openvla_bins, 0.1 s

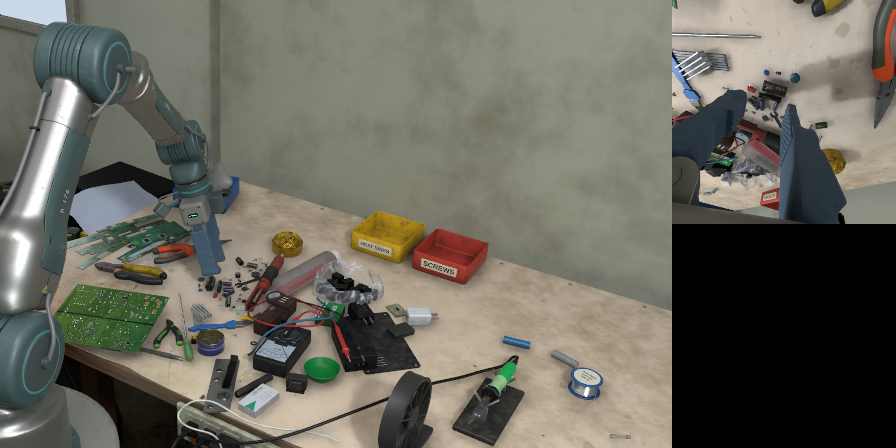R -239 66 1597, 20 88 44, 1 -45 89, 46. Camera 1590, 6 -89 -45

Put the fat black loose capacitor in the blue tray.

128 130 129 129 128 130 131
